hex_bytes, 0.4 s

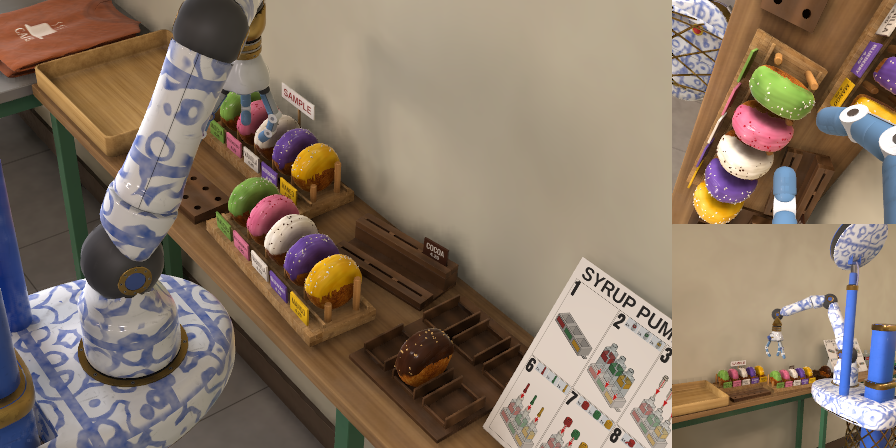R -126 948 1493, 0 100 1, 84 0 55, 95, tips 0 -99 138, 29 17 146, -29 17 146. Base. Camera 1170, 2 61 79, 100 -3 0

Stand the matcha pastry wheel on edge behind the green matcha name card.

84B73181C800800800551800800800800800800800800800800800800
